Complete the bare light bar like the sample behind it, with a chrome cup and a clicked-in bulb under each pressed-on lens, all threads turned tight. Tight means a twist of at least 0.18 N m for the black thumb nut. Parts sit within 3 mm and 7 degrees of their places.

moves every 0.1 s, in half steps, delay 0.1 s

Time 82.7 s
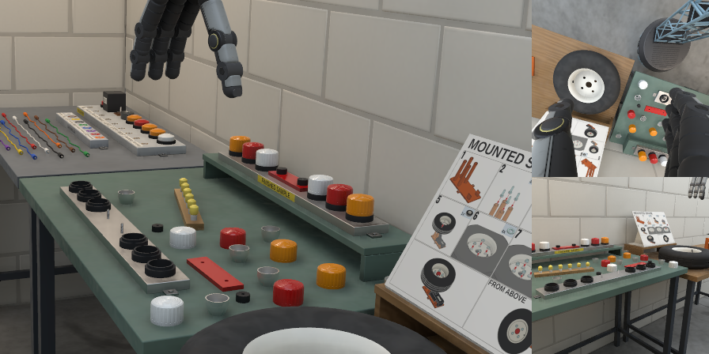C513 R476535559500600500435500576152t500408676i530590678m500590678r470590678e409371562

hold
R500500506500502500500t500503500i500497500m500497500r500497500
R503500516500504500500t500507500i500493500m500493500r500493500
R507500531500510500500t500510500i500490500m500490500r500490500
R510498549500516500500t500511500i500489500m500489500r500489500
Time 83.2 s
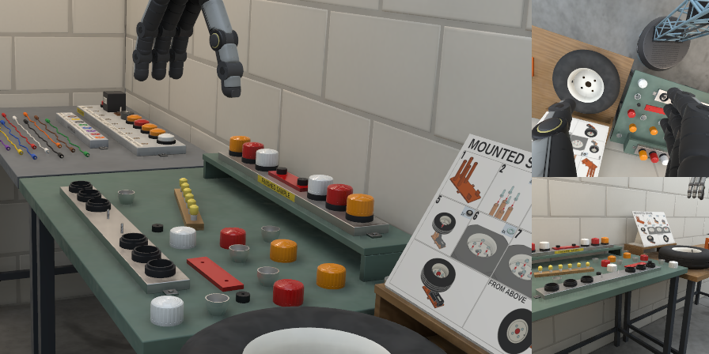C513 R477535562500600500438500578146t500414677i530583679m500583679r470583679e411371564

R514498569500520500500t500509499i500490499m500490499r500490499
R517500585500524500500t500508499i500490499m500490499r500490499
R519504594502528501500t500506499i500490499m500490499r500490499
R521508599502532501500t500506500i500489500m500489500r500489500
